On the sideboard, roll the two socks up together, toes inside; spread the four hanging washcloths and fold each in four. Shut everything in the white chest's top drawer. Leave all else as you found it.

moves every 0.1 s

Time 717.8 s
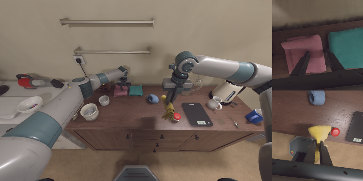C544 R547607335500600500600500500013e628550313 L470662421500598521600500500056e425577337 E500544

L500501499
L500501499
hold
hold
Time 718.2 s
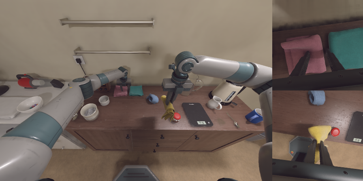C544 R547607335500600500600500500013e628550313 L470663422499598521600501500056e426577337 E500544

hold
hold
L499501498
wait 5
L500500498500500499497
L500500498500500499496
hold
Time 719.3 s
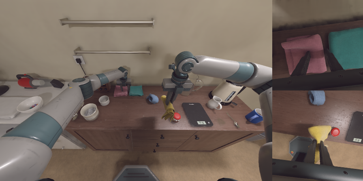C544 R547607335500600500600500500013e628550313 L470663422500598521600500500052e426577337 E500544

L500500499500500500497
hold
L500500499500500499497
hold
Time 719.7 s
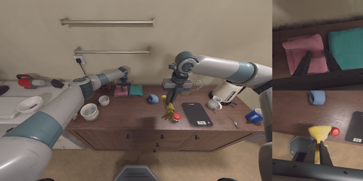C544 R547607335500600500600500500013e628550313 L470663422499598521600501500047e426577337 E500544

L499501498500500499497
hold
L500501498500500500497
hold
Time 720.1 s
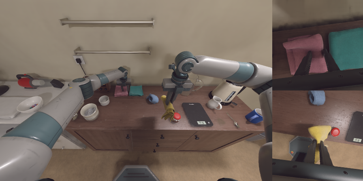C544 R547607335500600500600500500013e628550313 L470663422500598521600500500041e426577337 E500544

L500501498500500500497
hold
L500500498500500499497
hold
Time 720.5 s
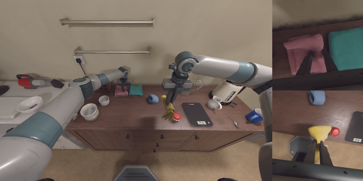C544 R547607335500600500600500500013e628550313 L470663422499598521600501500036e426577337 E500544

L500501499500500499497
hold
L500501498500500499497
hold
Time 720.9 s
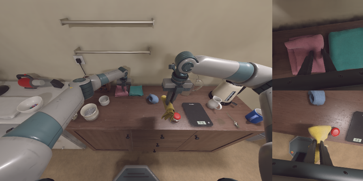C544 R547607335500600500600500500013e628550313 L470663422499598521600501500030e426577337 E500544

L499501498500500499497
hold
L500501498500500500497
hold
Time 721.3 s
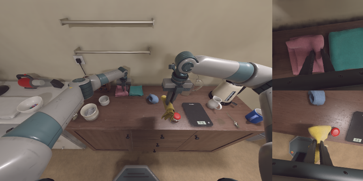C544 R547607335500600500600500500013e628550313 L470663422500598521600500500025e426577337 E500544

L500501498500500500497
hold
L500501498500500499497
hold
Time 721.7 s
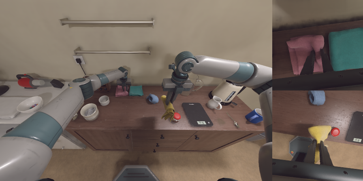C544 R547607335500600500600500500013e628550313 L470663422499598521600501500021e426577337 E500544

L500501498500500499497
hold
hold
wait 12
L500500498500500500494
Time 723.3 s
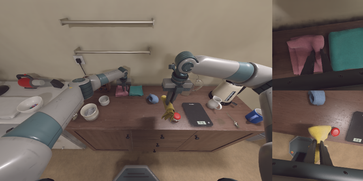C544 R547607335500600500600500500013e628550313 L470663422500598521600500500020e426577337 E500544

hold
L500501498500500500494
hold
hold
hold
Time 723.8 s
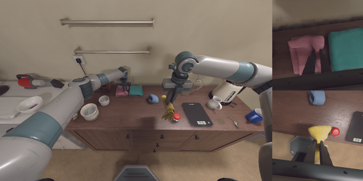C544 R547607335500600500600500500013e628550313 L470663422499598521600501500015e426577337 E500544

L500501498500500499495
L500501498500500499504
hold
L500502498500501499504
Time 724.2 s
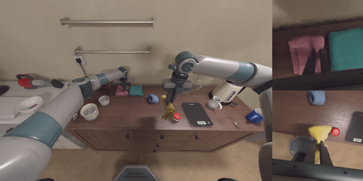C544 R547607335500600500600500500013e628550313 L470662422500598521600500500014e426577337 E500544

hold
hold
hold
R499498499 L499494498499500500500
R498497499 L498485497
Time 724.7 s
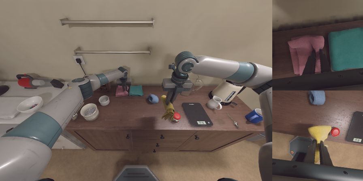C544 R547607335500600500600500500013e628550313 L470662422500598521600500500013e425577337 E500544

R497496499 L496474495
R497495499 L493465492500500500504
R497495498 L490461489
R497495498 L488461486
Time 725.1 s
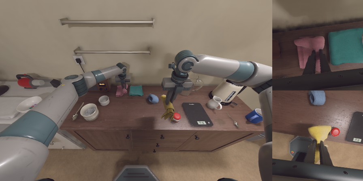C544 R546606335500600500600500500013e627549313 L469652419500598521600500500013e418571337 E500544

R497495499 L487462485
R497495499 L487463484e477481498
R497495499 L488465481e476479497
R497496499 L488467478
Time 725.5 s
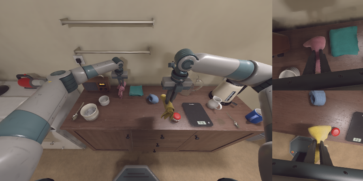C544 R545604335500600500600500500013e627548313 L464638414500598521600500500013e407564336 E500544

R497496499 L489470474
R497496499 L489472471
R497496499 L489474468
R498496499 L489475468
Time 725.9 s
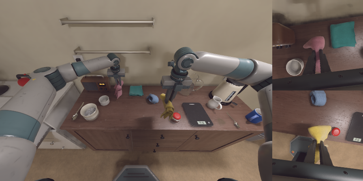C544 R545603335500600500600500500013e626547314 L460628404500598521600500500013e397559333 E500544

R498495498 L490474468
R498495498 L490475468
R498496499 L489475468
R498496499 L488476467e480487490
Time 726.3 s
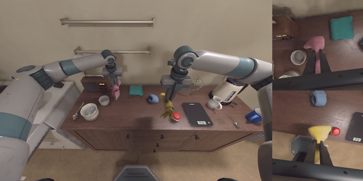C544 R544602335500600500600500500013e625547315 L457619393500598522600500500013e387555329 E500544

R498496499 L486479467e478488488
R498496499 L485481466e476490486
R498496498 L483484465e476493485
R498496499 L483485465e476494484
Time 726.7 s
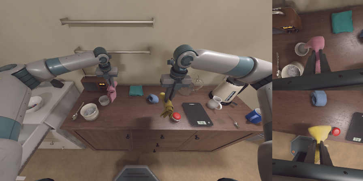C544 R543600335500600500600500500013e625546315 L451612382500598522600500500013e378550324 E500544

R498496499 L482486465e477495484
R498497499 L482487465e478494483
R499496499 L481487465
R499496499 L481487465
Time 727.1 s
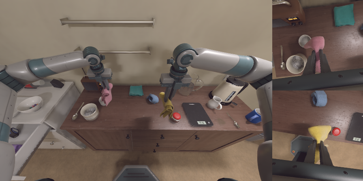C544 R543599335500600500600500500013e624545316 L444608369500598521600500500013e369548317 E500544

R498496499 L481487465499500500500
R498497499 L482487464
R498496499 L482487465
R499496499 L482487465
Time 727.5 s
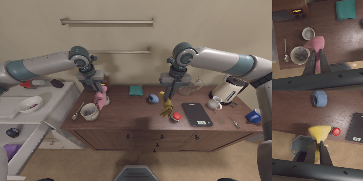C544 R542598335500600500600500500013e624545316 L438603357500598521600500500013e360546309 E500544

R499496499 L482487465
R499497498 L482488466
R499497498 L485490471
R499497499 L489492479
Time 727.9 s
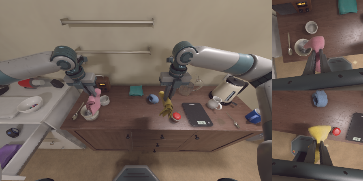C544 R542598335500600500600500500013e624544317 L431599346500598521600500500013e353545301 E500544

L495495488499500500500
L498497495
hold
hold
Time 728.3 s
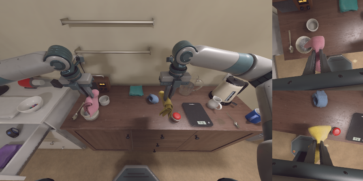C544 R542597335500600500600500500013e623544317 L429598343500598520600500500013e351544299 E500544

hold
hold
hold
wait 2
B500501500
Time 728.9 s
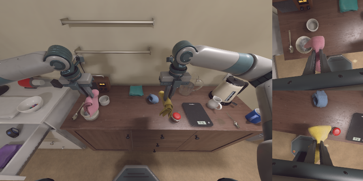C544 R542597335500600500600500500013e623544317 L429598343500598520600500500013e351544299 E500544

B499504500
B499508500
R499499498 L499499498 B498512500
B497517500
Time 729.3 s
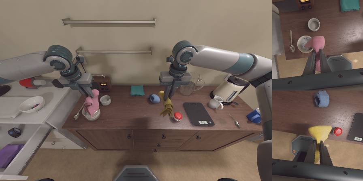C544 R542597335500600500600500500013e624544317 L429598343500598520600500500013e352544299 E500544

B496521500
B496525500
B495529500
B494533499
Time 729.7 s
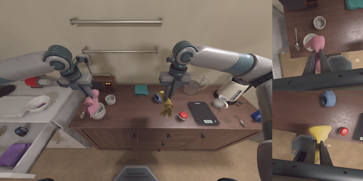C544 R542597335500600500600500500013e625544317 L429598343500598520600500500013e353544299 E500544

B494537499
B493540500
B492544500
B492547500
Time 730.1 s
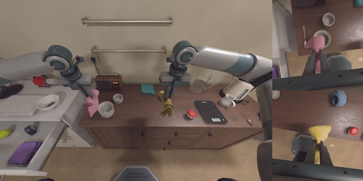C544 R542597335500600500600500500013e626544317 L429598343500598520600500500013e353544299 E500544

B492551500
B491554500
B490556500
B489559500
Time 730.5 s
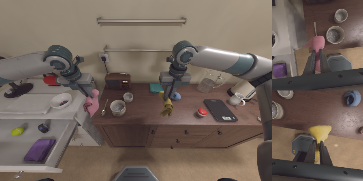C544 R542597335500600500600500500013e627544317 L429598343500598520600500500013e354544299 E500544

B489561500
B489564499
B489566500
B489568500
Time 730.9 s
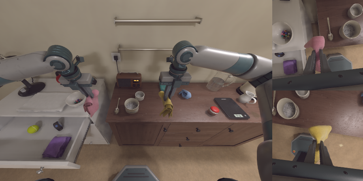C544 R542597335500600500600500500013e627544317 L429598343500598520600500500013e355544299 E500544

B488569500
B488570499
B488571499
B487572500
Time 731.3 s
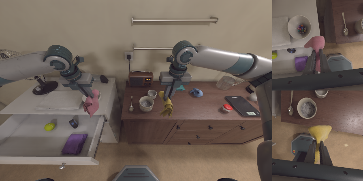C544 R542597335500600500600500500013e627544318 L429598343500598520600500500013e355544299 E500544

B487573500
B488574500
B488574500
B487573500
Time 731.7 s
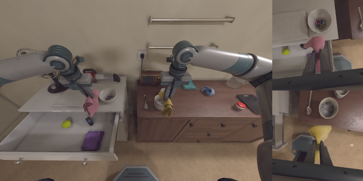C544 R542597335500600500600500500013e628544317 L430598343500598520600500500013e355544299 E500544

B487572499
B488572499
B488572500
B488570500
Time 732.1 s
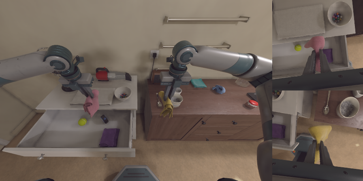C544 R542597335500600500600500500013e623544317 L429598343500598520600500500013e351544299 E500544

B488569500
B488567500
B489565499
B489563499
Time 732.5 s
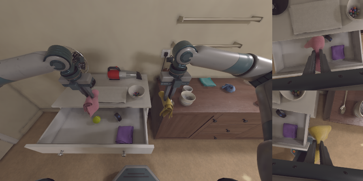C544 R542597335500600500600500500013e627544318 L430598343500598520600500500013e355544299 E500544

B489561500
B490558500
B491556500
B491553500
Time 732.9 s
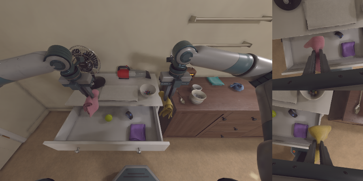C544 R542597335500600500600500500013e627544317 L430598343500598520600500500013e354544299 E500544

B491550500
B492546500
B493543500
B493539500
